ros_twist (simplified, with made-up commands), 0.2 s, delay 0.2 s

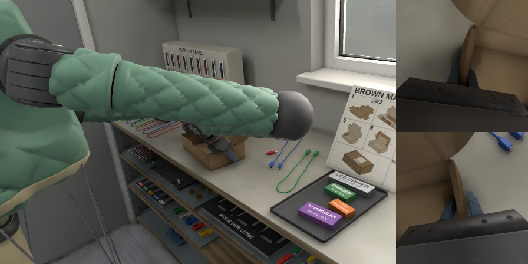R 691 -99 24, 48 -11 -87, -22 -98 0, 30. L 742 133 19, 45 -11 -89, -23 -97 0, 13. Base. Camera -112 -1029 699, 53 74 -41, 77 -62 -13

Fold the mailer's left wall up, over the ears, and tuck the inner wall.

right_twist: {linear: {x: 0.000, y: 0.003, z: -0.002}, angular: {x: 0.00, y: 0.00, z: 0.00}}
right_gripper: {position: 0.030}
left_twist: {linear: {x: 0.000, y: 0.000, z: 0.000}, angular: {x: 0.00, y: 0.00, z: 0.00}}
left_gripper: {position: 0.030}
cmd_vel: {linear: {x: 0.000, y: 0.000}, angular: {z: 0.00}}
